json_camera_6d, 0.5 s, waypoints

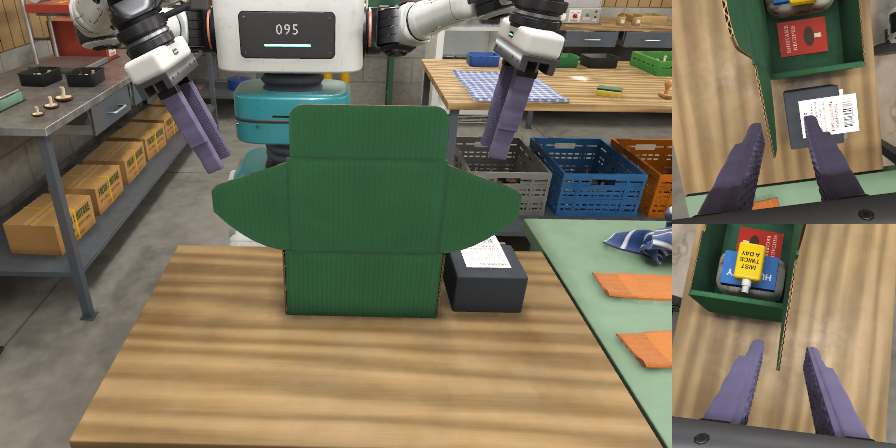R -175 -98 782, 40 81 42, -2 47 -88, 40. L 233 -117 784, -16 87 47, 2 -47 88, 40. Base. Camera 1387, 1 -88 -47
{"right": {"position": [-0.175, -0.098, 0.782], "rotation": [0.915, -0.348, -0.204, -0.020, 0.467, -0.884], "gripper": 0.040}, "left": {"position": [0.233, -0.117, 0.784], "rotation": [-0.987, -0.147, -0.061, 0.017, -0.475, 0.880], "gripper": 0.040}, "base": [0.000, 0.000, 0.000]}

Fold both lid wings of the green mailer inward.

{"right": {"position": [-0.175, -0.098, 0.782], "rotation": [0.915, -0.349, -0.205, -0.020, 0.467, -0.884], "gripper": 0.040}, "left": {"position": [0.247, -0.097, 0.773], "rotation": [-0.995, -0.095, -0.023, 0.024, -0.462, 0.886], "gripper": 0.040}, "base": [0.000, 0.000, 0.000]}
